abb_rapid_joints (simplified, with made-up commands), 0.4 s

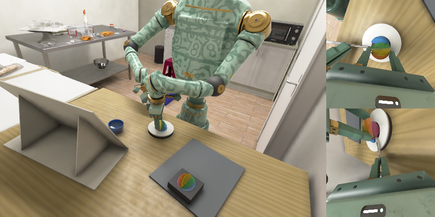R joints 41 36 -77 102 -121 38 23, 373 1 40, 12 76 -64, 37 -63 -68, 6. L joints 37 -6 -26 73 132 150 89, 453 71 51, -16 1 -99, 83 53 -13, 52. Torso joints 450. Base. Camera 967 501 554, -66 -53 -54, -66 75 7
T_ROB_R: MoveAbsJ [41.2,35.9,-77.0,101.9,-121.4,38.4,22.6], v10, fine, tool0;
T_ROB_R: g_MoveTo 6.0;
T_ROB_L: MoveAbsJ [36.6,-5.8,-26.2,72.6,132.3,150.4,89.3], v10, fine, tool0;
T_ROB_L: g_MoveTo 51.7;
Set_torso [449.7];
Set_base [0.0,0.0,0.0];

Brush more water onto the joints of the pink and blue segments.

T_ROB_R: MoveAbsJ [39.5,37.0,-76.7,105.8,-126.5,39.1,26.9], v50, fine, tool0;
T_ROB_R: g_MoveTo 0.0;
T_ROB_L: g_MoveTo 50.8;
Set_base [0.0,-0.1,0.0];
